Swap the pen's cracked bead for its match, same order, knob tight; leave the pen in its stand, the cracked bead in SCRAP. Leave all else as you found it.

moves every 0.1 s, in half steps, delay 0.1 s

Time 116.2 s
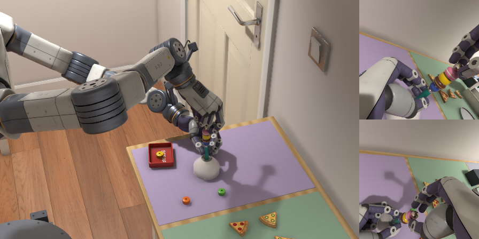C539 R516750550499600500596500472023t515527624i524565625m506565625r490541559l478540553e455684482 L517773551510521403400500490006t515465625i525445626m506443625r490457556l478458551e420768642

R498500501502382499500t500502500e453492435
R500498500504396499500r500501503l500500502
R502498499504408499500r500500502l500500502
R502500499502414499500r500500502
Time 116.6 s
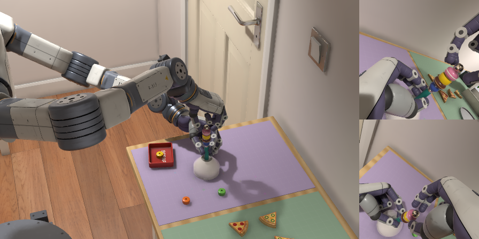C539 R516750550499600499593501537021t515529624i524565626m506565625r490541564l479539557e449683473 L517773552510521403400500490006t515465625i525445626m506443625r490457556l478458551e420768642

R502500499500416500500l500500502
R502500499500414500500r500500501
R502500501502410499500
R502502499502404499500
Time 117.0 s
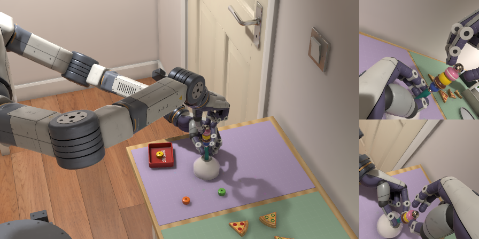C539 R516750550500600499559501581021t515529624i524565626m506565625r490541566l478539560e450691469 L517773552510521403400500490006t515465625i525445626m506443625r490457556l478458551e420768642

R500500500500398500500e538524543
R498500501500390500500e547496572
R499500502500382500500e551476599
R501502502500376500500e553470626
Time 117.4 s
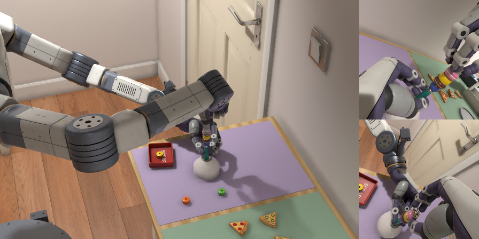C539 R516750550500600499498501600021t515529624i524565626m506565625r490540566l478539560e457696476 L517773551510521403400500490006t515465625i525445626m506443625r490457556l478458551e420768642

R501500502500386500500e545468635
R501498502500424500500
R501498502500466500500
hold
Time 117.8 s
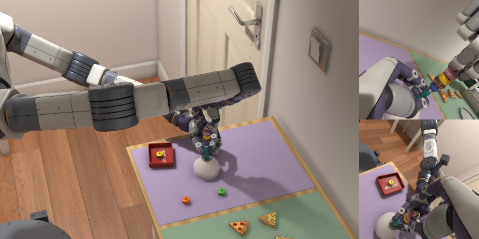C539 R516750551500600500434500575021t515529624i524565626m506565625r490540566l478539560e465691498 L517773552510521403400500490006t515465625i525445626m506443625r490457556l478458551e420768642

hold
Rt500501500i500498500
R500500500500504500500t500504500i500494500m501496500
R500500500500506500500
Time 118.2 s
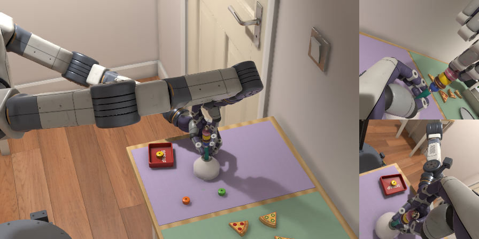C539 R516750550500600500431500573021t515529624i524565626m506565625r490540566l478539560e465691499 L517773551510521403400500490006t515465625i525445626m506443625r490457556l478458551e420768642

R499500498500512500500t500504500i500494500m500496500
R500500500500522500500t500504500i500494500m500495500
R500500500500556500500t500504500i500494500e475490439
R500500500499592498500t500499500i500493499m500495500
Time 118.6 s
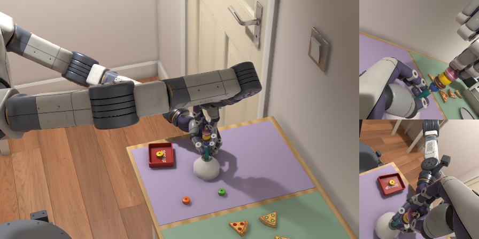C539 R516750551500600500440500580009t515534624i524557626m506559625r490540566l478539560e463690494 L517773552510521403400500490006t515465625i525445626m506443625r490457556l478458551e420768642

R499500496499618498500t501503499i499498499m500499499 Lt503482494m500506498
R499500498500626500500t502508497i498497498m500498498r500500498l501500498
R500500500502626499500t502514496i498497498m499497498r500500497e434426453
R499500504502620499500i499495498l501500497
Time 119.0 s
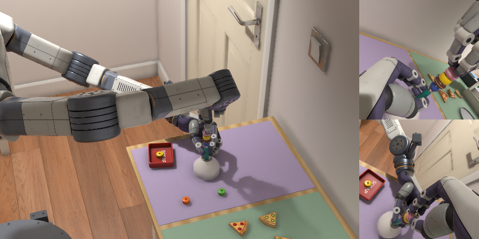C539 R516750550500600499500501600008t514534624i524555626m507558625r490540565l479539559e455685481 L517773551510521403400500490006t515465625i525445626m506443625r490457556l478458551e420768642

R499498502502596499500t502511497r500500497
R500498500502570499500i499494498m500495498r500500497l501500497
R502500499500552500500t502509497r500500497
R502500499498546501500i498494498r500500497l500500498e479438556
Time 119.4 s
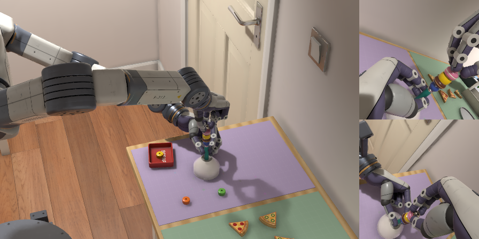C539 R516750551500600500560500580006t515536624i524555625m506558625r490540562l479539556e446668483 L517773552510521403400500490006t516465625i525445626m507443625r490457556l478458551e420768642

R500500500498544501500r500500497l500500498e485460540
R500500500500546500500e492482515
R500500500500548500500r499501498l500501498e497496503
R500500500500548500500e501500502
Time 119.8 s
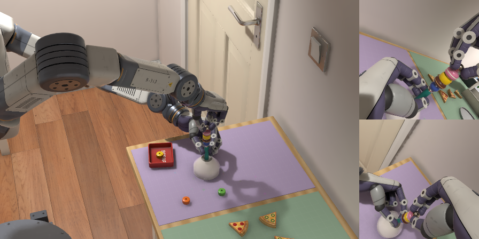C539 R516750550499600500581501559006t515536624i524555626m506558625r491540558l479539553e443660491 L517773552510521403400500490006t516465625i525445626m506443625r490457556l478458551e420768642

R501500502500548500500e503502503
R501500502500548500500r500501499l500501499e506504506
R502500499500558500500e513508509
R502500499500580500500e525518513
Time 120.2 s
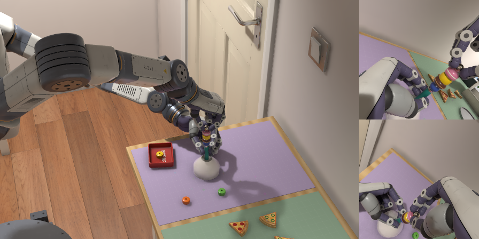C539 R516750551499600500596501527006t515536624i524555626m506558625r490541557l478541552e444661491 L517773552510521403400500490006t516465625i525445626m507443625r490457556l478458551e420768642

R502500499499602498500r500502499l500501499e544536520
R501500502499616498500e561558528
R501500502500622500500e572580532
R500500500501622502500e580604536
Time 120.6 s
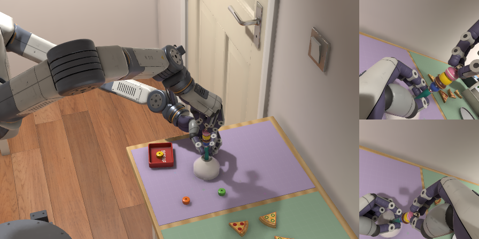C539 R516750551500600500596500472006t515535624i524555626m506558625r490543556l478542551e450666494 L517773551510521403400500490006t516465625i525445626m507443625r490457556l478458551e420768642

R499500498501614502500e577620535
R499502496499578502500e553594524
R499502496498536501500
hold
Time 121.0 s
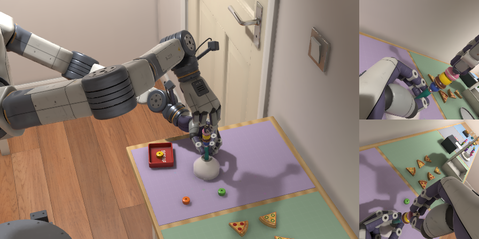C539 R516750551500600501555501416006t515535624i524555626m506558625r490543556l478542551e464686500 L517773552510521403400500490006t516465625i525445626m507443625r490457556l478458551e420768642

hold
hold
R500500500501494502500t501505499i499497499m500498499
R500498500500482500500t499500500i500499500m500499500e491484492
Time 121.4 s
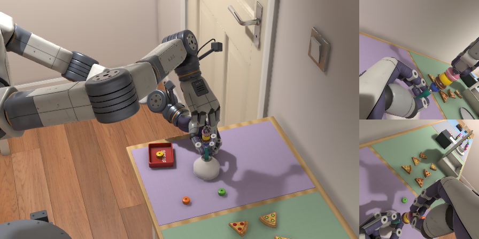C539 R516750550500600500552500414006t515535624i524555625m506558625r490543556l478542551e464687500 L517773551510521403400500490006t516465625i525445626m507443625r490457556l478458551e420768642

R500498500500446500500t500498500i500502500m500502500
R500500500500406500500t500496500i500504500m500505500
R499500498500380500500t500494500i500511500m500507500r500499502l500499501e457492400
R499500498500372500500t500494500i500509500r500496504l501497503e450496398
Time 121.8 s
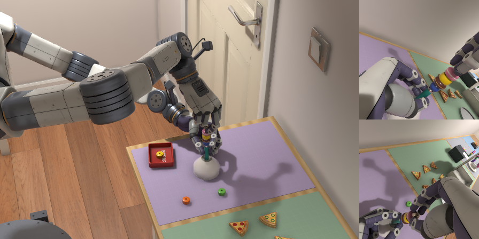C539 R516750551500600500575500434011t515532624i524557626m506560625r490543556l478542551e461685494 L517773552510521403400500490006t516465625i525445626m507443625r490457556l478458551e420768642

R499498498500372500500t500498500i500505500r500499505l500499504e446496406
R498500501500374500500r500499503l500499503e449496421
R500498500502388499500r500501505l501499506e456490444
R500498500504402499500
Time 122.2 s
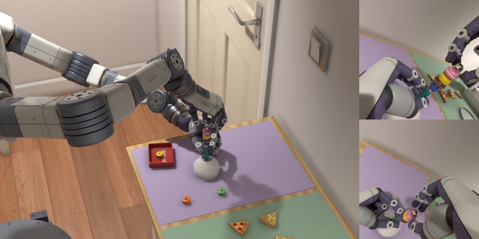C539 R516750550499600499599501511022t515528624i524565626m506565625r490541560l478540554e452683477 L517773552510521403400500490006t516465625i525445626m507443625r490457556l478458551e420768643

R502498499504410499500
R502500499502414499500r500500502
R502500499502414499500r500499501
R502500499500414500500r500499501
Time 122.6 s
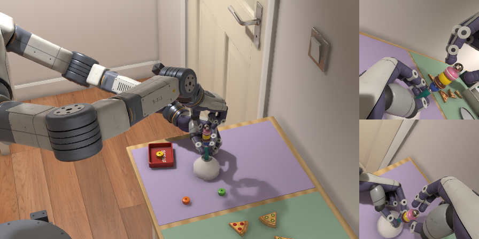C539 R516750550500600500575501566022t515529624i524565626m506565625r490541565l479539559e448687470 L517773552510521403400500490006t516465625i525445626m507443625r490457556l478458551e420768643

R500500500500408500500
R500500500500402500500
R501500502502394499500e543516554
R501502502502386499500e548488582
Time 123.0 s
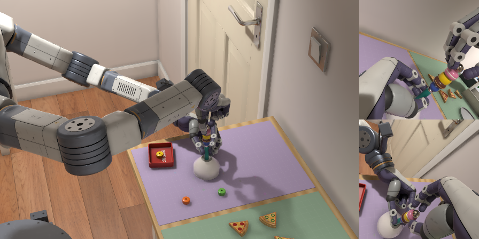C539 R516750550499600499526501597022t515529624i524565626m506565625r490540566l479539559e453696471 L517773552510521403400500490006t516465625i525445626m507443625r490457556l478458551e420768643

R501500502500380500500e553470612
R501500502500376500500e552466637
R501498502500398500500e539474622
R501498502500442500500
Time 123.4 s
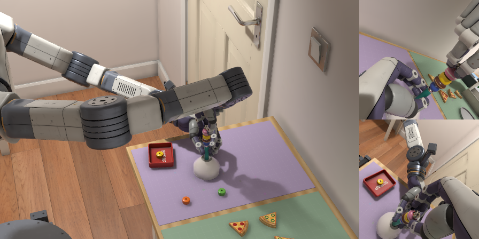C539 R516750550500600500452500588022t515529624i524565626m506565625r490540566l479539559e463693490 L517773552510521403400500490006t516465625i525445626m507443625r490457556l478458551e420768643

hold
hold
hold
R500502500500502500500t500505500i500494500m500495500
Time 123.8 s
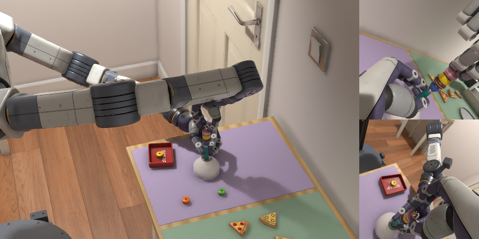C539 R516750550500600500431500573022t515529624i524565626m506565625r490540566l479539559e465691499 L517773551510521403400500490006t516465625i525445626m507443625r490457556l478458551e420768642

R501502502500506500500
R500502500500512500500i500493500m500495500
R500500500500522500500t500504500i500493499m500495500
R499500498499556498500t500504500i500494500m500495500e475490437
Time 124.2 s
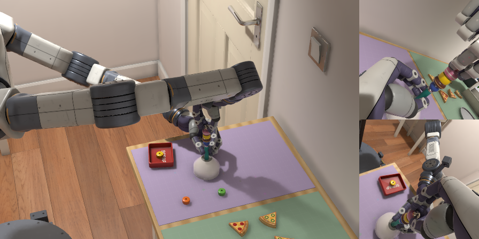C539 R516750551500600500435500576011t515533624i524558626m506560625r490540566l479539559e465691497 L517773552510521403400500490006t516465625i525445626m507443625r490457556l478458551e420768643

R500500500499594498500t500499500i500494500m500495500
R499498498500618500500t501504499i499498499m500499499
R499500498502624499500t502509497i498497498m500498498r500500498l500501498
R500500500502626499500t502514496i498497498m500497498r500500497l501500497e433424451
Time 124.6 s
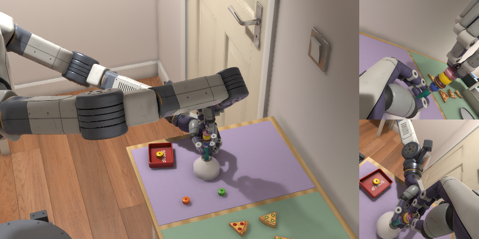C539 R516750550500600499479501598008t514533625i524554626m506557626r490540566l479539559e458687485 L517773551510521403400500490006t516465625i525445626m507443625r490457556l478458551e420768642

R499500502501622498500t502512496m500496498l501500497
R498498501500596500500i499495498m500495498r500500497l501500497
R498498501500570500500t502510497r500500497
R502500499500550500500m500494497l500500498
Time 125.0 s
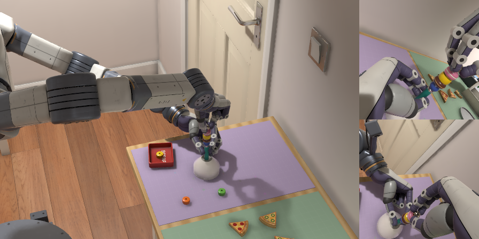C539 R516750551499600500557501582007t515535624i524556626m506559625r490540562l479539556e446668483 L517773552510521403400500490006t516465625i525445626m507443625r490457556l478458551e420768643

R501500498499546498500r500500497l500500498e479440554
R500500500500544500500e486462536
R498500501500546500500r499501497l500501498e493482517
R500500500500546500500e497496505
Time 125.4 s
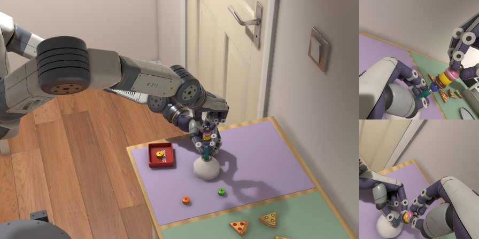C539 R516750550500600500579500562007t515535624i524556625m507558625r491540559l479539553e443660490 L517773552510521403400500490006t516465625i525445626m507443625r490457556l478458551e420768642

R500500500500548500500e501500502
R501498502500548500500r500501499l500501499e503502503
R501498502500550500500e508504506
R502500499500560500500e514508510
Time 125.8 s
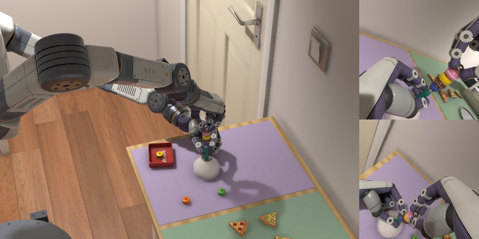C539 R516750550500600500592500539007t515535624i524556625m507558625r490541557l479540552e443660491 L517773551510521403400500490006t516465625i525445626m507443625r490457556l478458551e420768643

R502500499500582500500r500501499l500501499e527520515
R502500499500604500500e544538522
R502500501500620500500e561560530
R502500501500624500500e573584534
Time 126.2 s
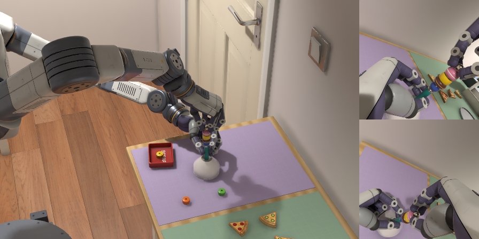C539 R516750550500600500600500490007t515535624i524556625m507558625r490542556l478542551e448663493 L517773551510521403400500490006t516465625i525445626m507443625r490457556l478458551e420768642

R500500500500624500500e580608536
R499500498500610500500e574620532
R499500496499572502500e548586521
R499500496499532502500
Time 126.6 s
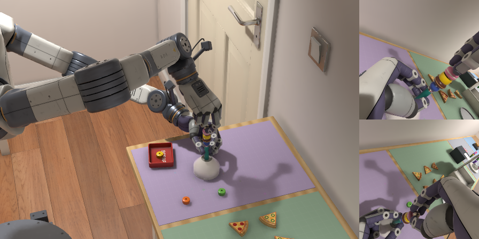C539 R516750551501600501564500423007t515535624i524556625m507558625r490542556l478542551e461682499 L517773552510521403400500490006t516465625i525445626m507443625r490457556l478458551e420768643

R498498499
hold
R498500501500500500500
hold
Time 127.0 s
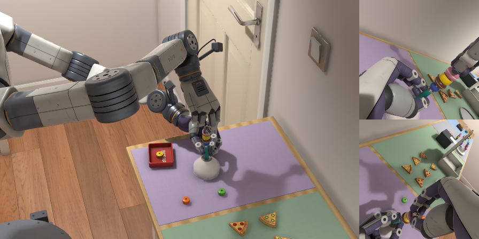C539 R516750550500600500552500415007t515535624i524556625m507558625r490542556l478542551e464687500 L517773551510521403400500490006t516465625i525445626m507443625r490457556l478458551e420768643

Rt501507498i499496499m500497499
R500498500500494500500t500502500i500499500m500499500
R500498500500478500500t500499500i500501500m500501500e490484488
R502500499500440500500t500497500i500503500m500503500
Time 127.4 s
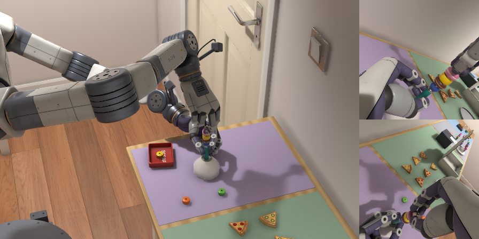C539 R516750550500600500553500415008t515535624i524556626m507558625r490542556l478542551e464687500 L517773551510521403400500490006t516465625i525445626m507443625r490457556l478458551e420768643

R499500498500404500500t500495500i500507500m500506500
R499500498500380500500t500494500i500509500m500506500r500498503l500499501e457494400
R499500498500372500500i500506500r500498506l501498505e448492399
R500500500500372500500t500499500r500499505l500498504e447496407
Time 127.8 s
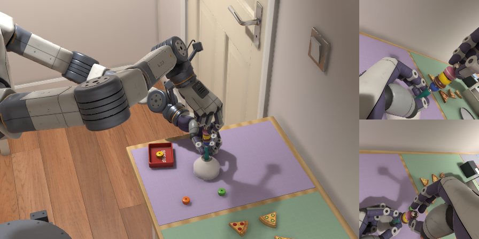C539 R516750550500600500588500452019t515530624i524562626m507563625r490542556l478542551e459684488 L517773552510521403400500490006t516465625i525445626m507443625r490457556l478458551e420768643

R498500501502376499500r500500503l501499506e450496423
R500500500502388499500r500500502e458492444
R500498500502402499500r500500502l501500504
R502498499502412499500r500500502l500500502
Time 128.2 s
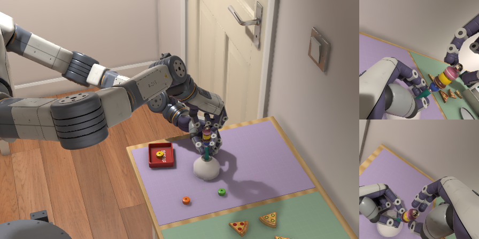C539 R516751550499600499595501530022t515528624i524565626m507565625r490541562l479539557e450683474 L517773552510521403400500490006t516465625i525445626m507443625r490457556l478458551e420768643

R502498499502414499500r500500502 Lt502482494m499507496
R501500498502414499500r500500502
R502500499502414499500r500500502
R500500500500408500500
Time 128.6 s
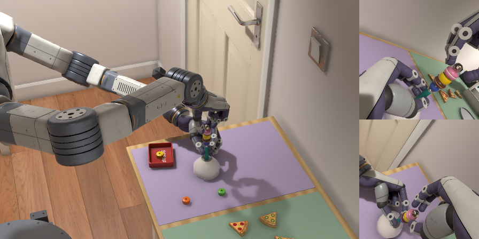C539 R516750550500600500564501577022t515528624i524565626m507565625r490540565l478539559e449689469 L517773552510521403400500490006t516465625i525445626m506444625r490457556l478458551e420768643

R500500500500402500500
R500502500500392500500e542512556
R501502502502386499500e548488584
R501500502502380499500e553468613
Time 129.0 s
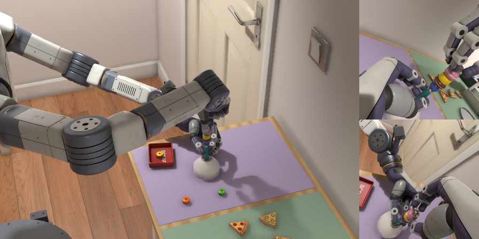C539 R516750550499600499507501600022t515528624i524565626m507565625r490540566l478539559e455697474 L517773551510521403400500490006t515465625i525445626m506443625r490457556l478458551e420768643

R499500502500376500500e552468637
R501498502500402500500e538476620
R501498502500446500500
hold
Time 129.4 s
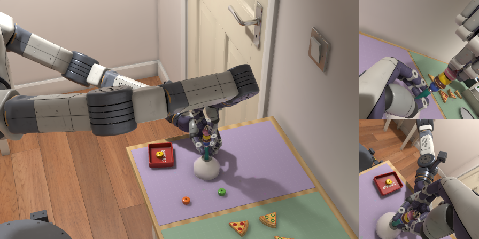C539 R516750551500600500437500578022t515528624i524565626m507565625r490540566l478539559e465691496 L517773552510521403400500490006t515465625i525445626m506444625r490457556l478458551e420768643

hold
hold
R501500502498502499500t500505500i500494500m500496500
R501500504499506498500
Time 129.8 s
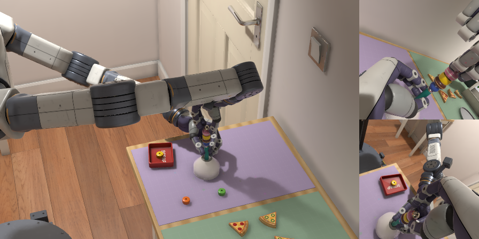C539 R516750550500600500432499573022t515528624i524565626m507565625r490540566l478539559e465691499 L517773551510521403400500490006t515465625i525445626m506443625r490457556l478458551e420768643

R501500502500512500500t500505500i500493499m500495500
R499502498500522500500t500505500i500493499m500495500 Lt502482494m500506497
R499502498500556500500t500505500i500494500m500495500e478492440
R500500500500592500500t500500499i499500500m500495500
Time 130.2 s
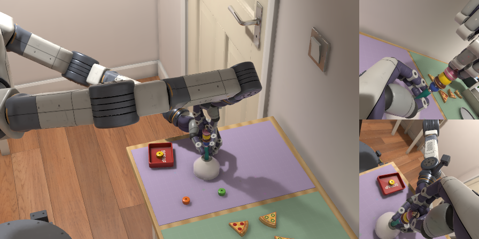C539 R516750551500600500437500578010t515534625i524558625m507560625r490540566l478539559e465690497 L517773552510521403400500490006t515465625i525445626m506443625r490457556l478458551e420768643

R499500498500616500500t501504498i499499499m500499499
R499500498500620500500t501509497i499497498m499498498r500500498l500500499e440466412
R498500501502622499500t502514496i499495498m499497497r500500497l501500497
R499498504501618498500m499495498
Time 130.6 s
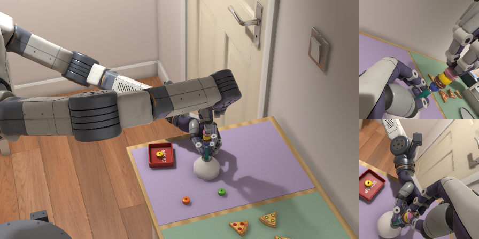C539 R516751550499600499498501600008t515534624i524556625m507558625r490540565l478539559e456685481 L517773551510521403400500490006t515465625i525445626m506443625r490457556l478458551e420768643

R499498502501598498500t502511497i498495498m500494498r500500497
R501498502502572499500r500500497l501500498e465410542
R500500500502552499500i499494498l500500498
R502500499500544500500r500500497l500500498
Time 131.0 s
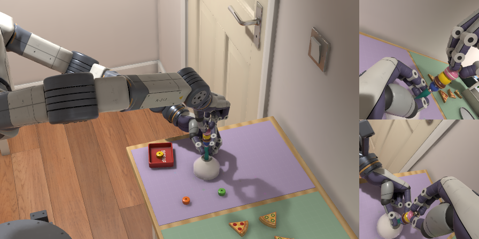C539 R516750551500600500562500578007t514536624i523557625m506558625r490540561l479540556e445667483 L517773552510521403400500490006t515465625i525445626m506443625r490457556l478458551e420768643

R500498500498542501500l500500498e481444556
R500498500498544501500r500501497l500501498e488466535
R500500500500546500500e494486514
R500500500500548500500e499498504
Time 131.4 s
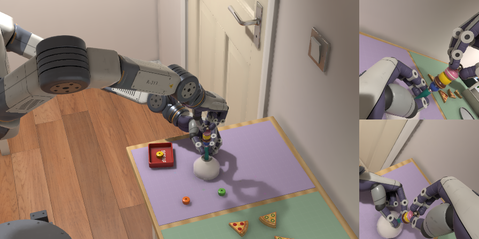C539 R516750550500600500581500558006t514536624i524556625m506558625r491541558l479540553e443660490 L517773552510521403400500490006t515465625i525445626m506443625r490457556l478458551e420768643

R500500500500548500500r499501498l500501498e503502503
R501500502500548500500e506504505
R501500502500552500500e511506507
R502500499500572500500r500502499e521514513
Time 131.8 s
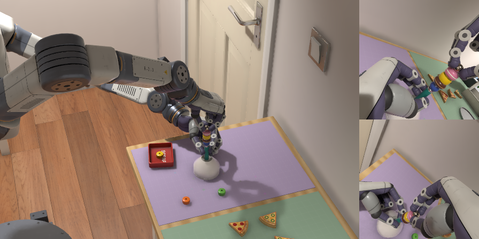C539 R516750550500600500594500534006t514536624i524556625m506558625r490542556l478541551e443660491 L517773552510521403400500490006t515465625i525445626m506443625r490457556l478458551e420768643

R502500499500596500500e537530518
R502500501500616500500e556552527
R501500502500624500500e571574533
R501500502500624500500e577596535
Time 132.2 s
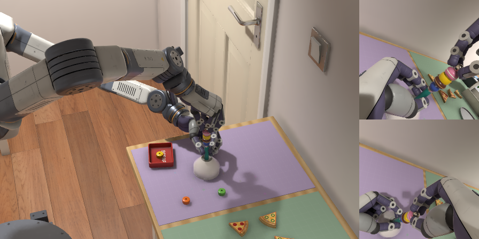C539 R516750550500600500598500479006t514536624i524556625m506558625r490543555l478541551e449665494 L517773551510521403400500490006t515465625i525445626m506443625r490457556l478458551e420768643

R501500502500618500500e579620534
R499500498501590502500e561604528
R499502496501548502500
Re510522505
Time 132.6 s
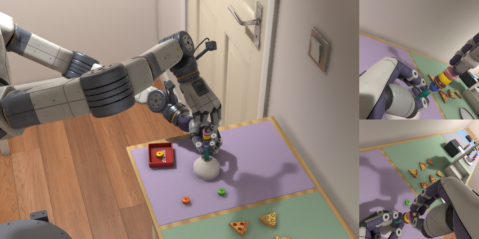C539 R516750551500600500558500418006t513536624i524556625m506558625r490543555l478541551e463685500 L517773552510521403400500490006t515465625i525445626m506443625r490457556l478458551e420768643

R498500501500502500500
Rt505511497
hold
R500500500
